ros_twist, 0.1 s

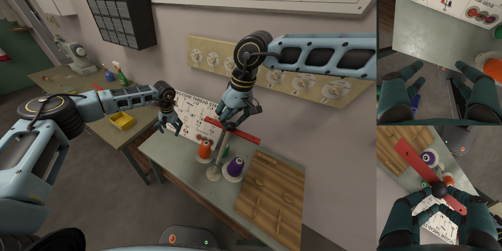R 454 -112 418, -1 0 -100, -35 94 1, 23, tips 18 -19 131, 19 20 131, -19 5 126, -19 -6 127. L 540 128 248, 0 0 -100, -17 -98 0, 59, tips 19 37 131, 19 -38 131, -19 -37 131, -19 37 131. Base. Camera 135 5 731, 68 6 -74, 8 -100 0

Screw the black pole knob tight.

right_twist: {linear: {x: -0.001, y: -0.033, z: 0.000}, angular: {x: 0.06, y: -0.01, z: -2.10}}
right_gripper: {position: 0.008}
right_thumb: {thumb_x: 0.000, thumb_y: 0.000, thumb_z: 0.000}
right_index: {index_x: 0.000, index_y: 0.000, index_z: 0.000}
right_middle: {middle_x: 0.000, middle_y: 0.000, middle_z: 0.000}
right_ring: {ring_x: 0.000, ring_y: 0.000, ring_z: 0.000}
left_twist: {linear: {x: 0.000, y: 0.000, z: 0.000}, angular: {x: 0.00, y: 0.00, z: 0.00}}
left_gripper: {position: 0.058}
left_thumb: {thumb_x: 0.000, thumb_y: 0.000, thumb_z: 0.000}
left_index: {index_x: 0.000, index_y: 0.000, index_z: 0.000}
left_middle: {middle_x: 0.000, middle_y: 0.000, middle_z: 0.000}
left_ring: {ring_x: 0.000, ring_y: 0.000, ring_z: 0.000}
cmd_vel: {linear: {x: 0.000, y: 0.000}, angular: {z: 0.00}}
